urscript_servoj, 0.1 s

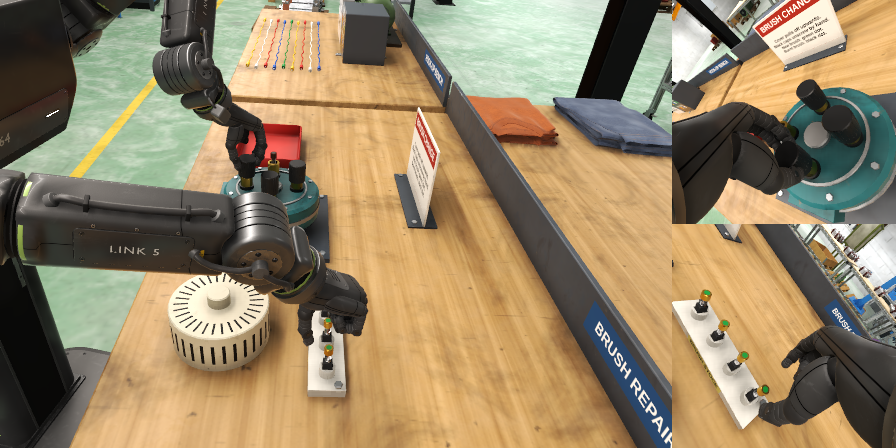R joints 96 38 -110 65 111 -42 -16, 675 -218 974, 0 0 -100, 81 58 0, 30, tips 13 10 105, 12 69 105, 5 37 62, -9 33 56, -18 33 50. L joints 132 11 -133 117 96 -77 146, 452 102 1019, -1 -1 -100, -55 -83 1, 22, tips 14 -22 104, 21 -57 106, 5 -57 105, -8 -35 48, -18 -35 43. Torso joints 728. Base. Camera 732 -655 1435, -12 82 -56, 98 19 7
servoj([1.6840, 0.6616, -1.9172, 1.1320, 1.9395, -0.7283, -0.2786]) # right
rq_move(159) # right
set_thumb([0.013, 0.010, 0.105]) # right
set_index([0.012, 0.069, 0.105]) # right
set_middle([0.005, 0.037, 0.062]) # right
set_ring([-0.009, 0.033, 0.056]) # right
set_little([-0.018, 0.033, 0.050]) # right
servoj([2.3117, 0.1874, -2.3213, 2.0362, 1.6824, -1.3370, 2.5456]) # left
rq_move(185) # left
set_thumb([0.014, -0.022, 0.104]) # left
set_index([0.021, -0.057, 0.106]) # left
set_middle([0.005, -0.057, 0.105]) # left
set_ring([-0.008, -0.035, 0.048]) # left
set_little([-0.018, -0.035, 0.043]) # left
set_torso([0.728])
set_base([0.000, 0.000, 0.0000])

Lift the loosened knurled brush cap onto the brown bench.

servoj([1.6836, 0.6601, -1.9168, 1.1304, 1.9399, -0.7286, -0.2790]) # right
rq_move(158) # right
set_thumb([0.012, 0.010, 0.105]) # right
set_index([0.012, 0.070, 0.105]) # right
set_little([-0.018, 0.033, 0.049]) # right
servoj([2.3215, 0.0229, -2.4169, 1.7946, 2.1015, -1.4204, 2.7733]) # left
rq_move(232) # left
set_thumb([0.018, -0.048, 0.094]) # left
set_index([0.018, -0.043, 0.101]) # left
set_middle([0.004, -0.045, 0.101]) # left
set_ring([-0.009, -0.035, 0.047]) # left
set_base([0.000, 0.000, 0.0002])
